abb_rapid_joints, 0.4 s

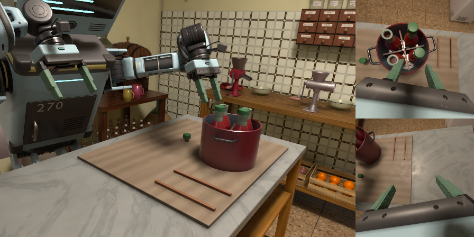R joints 141 40 -75 124 -94 90 65, 472 -109 241, 54 20 -82, 34 -94 0, 105. L joints 135 47 -81 96 -100 88 47, 616 265 209, 49 -1 -87, -2 -100 0, 56. Torso joints 353. Base. Camera 1127 -397 393, -67 68 -30, 70 72 6
T_ROB_R: MoveAbsJ [140.6,40.1,-74.8,123.6,-93.9,89.7,65.2], vmax, fine, tool0;
T_ROB_R: g_MoveTo 104.8;
T_ROB_L: MoveAbsJ [135.2,47.5,-81.2,96.3,-99.5,88.5,47.0], vmax, fine, tool0;
T_ROB_L: g_MoveTo 55.6;
Set_torso [353.2];
Set_base [0.0,0.0,0.0];

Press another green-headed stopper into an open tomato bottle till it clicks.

T_ROB_R: MoveAbsJ [140.6,40.0,-74.8,123.6,-93.8,89.8,65.2], vmax, fine, tool0;
T_ROB_L: MoveAbsJ [131.8,58.6,-84.4,115.3,-100.2,88.9,61.5], vmax, fine, tool0;
T_ROB_L: g_MoveTo 56.8;
